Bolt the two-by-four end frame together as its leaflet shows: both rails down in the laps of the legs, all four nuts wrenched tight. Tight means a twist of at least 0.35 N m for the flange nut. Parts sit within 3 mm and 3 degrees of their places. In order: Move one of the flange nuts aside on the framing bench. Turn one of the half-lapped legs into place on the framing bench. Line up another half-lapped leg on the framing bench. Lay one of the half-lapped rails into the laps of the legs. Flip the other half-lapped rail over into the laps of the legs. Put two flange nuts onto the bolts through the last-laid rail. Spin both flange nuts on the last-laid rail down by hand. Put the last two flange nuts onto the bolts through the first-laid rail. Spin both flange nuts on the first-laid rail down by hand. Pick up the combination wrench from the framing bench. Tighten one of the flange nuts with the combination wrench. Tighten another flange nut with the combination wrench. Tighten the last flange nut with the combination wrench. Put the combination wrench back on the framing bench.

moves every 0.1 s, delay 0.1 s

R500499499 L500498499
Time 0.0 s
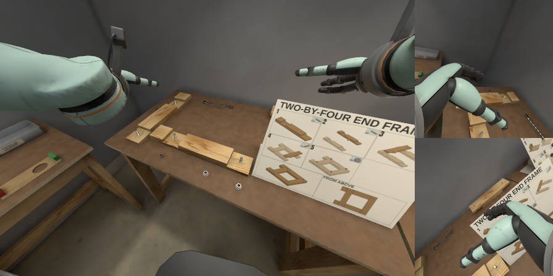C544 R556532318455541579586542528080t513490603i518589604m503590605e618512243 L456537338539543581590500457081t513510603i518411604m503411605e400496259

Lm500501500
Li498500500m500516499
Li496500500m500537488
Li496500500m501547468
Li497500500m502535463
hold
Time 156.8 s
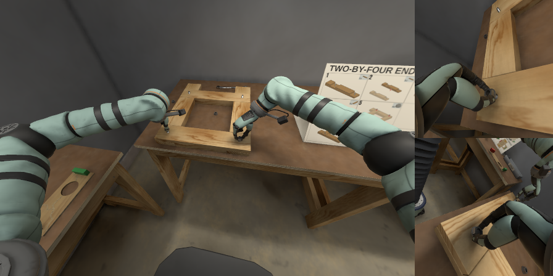C547 R530602340500600500401500485005t513528604i514552605m505538553e588556282 L453601355500600500542500409004t513471604i514447605m505462553e397556296

L501501499
L501501499
L500502499
L500502499
L501502499
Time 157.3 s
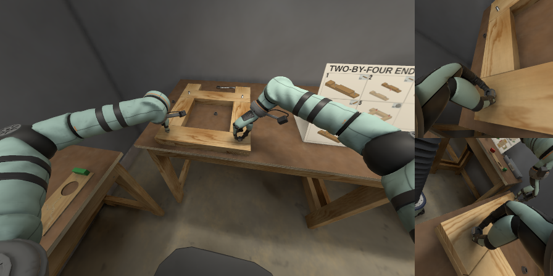C547 R530602340500600500401500485005t513528604i514552605m505538553e588556282 L453602355500600500542500409004t513472604i514448605m505462553e398557296

L501503499501500501500
hold
hold
Rt504514495i502485494 L500502499501500500500
hold
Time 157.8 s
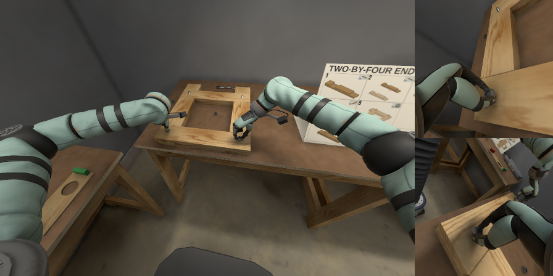C547 R530602340500600500401500485004t513528604i514552605m505538553e588556282 L453603355499600502542502409004t513472604i514448605m505462553e398557296

L501502498501500501500
hold
L500501499
hold
hold
L500498499
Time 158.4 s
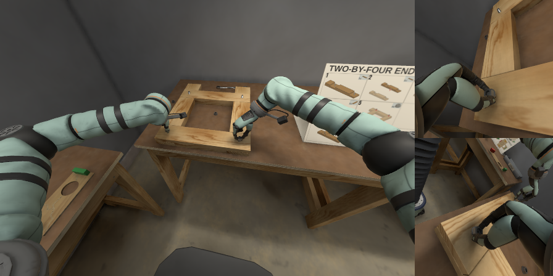C547 R530602340500600500401500485004t514528604i514552605m505538553e588556282 L453602355498600503542504409004t513472604i514448605m505462553e397557296

Lt503485495
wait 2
L501499499
hold
L500498501498500499500
L500497501497500498500
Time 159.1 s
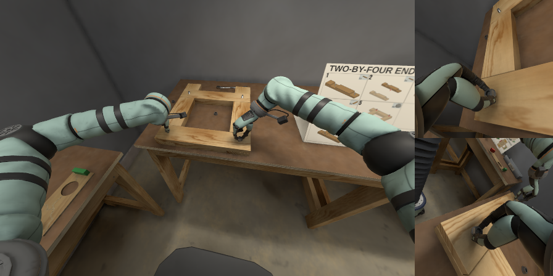C547 R530602340500600500401500485004t514528604i514552605m505538553e588556282 L453602355498600503542504409005t514472604i514448605m505462553e397557296

hold
hold
hold
R501499498500502500500t502513496i502486495 L501498500500502500500t502484495i502513495
R501499499500513500500 L501498500500513500500t502485496i501512496
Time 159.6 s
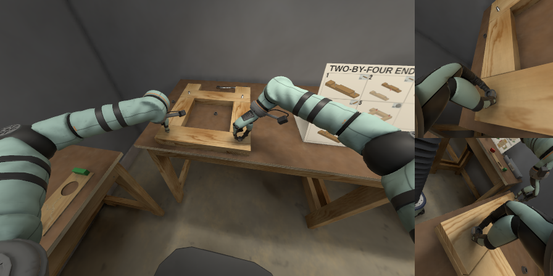C547 R530602340500600500401500486004t514528604i514552605m505538553e588556282 L453602355500600500541500409005t514473604i514449605m505462553e397557296

R501499499500525500500t502511497i501487496 L500498500501525500500t502486496i501511496
R501499498500531500500 L501498500501531500500i501510497
R501499499500532501500i501488496 L501498500501532500500t500486496
R501499499500532501500i501489496 L501498500501532500500
R501499499500532500500e511479493 L501498500501532500500t500487496
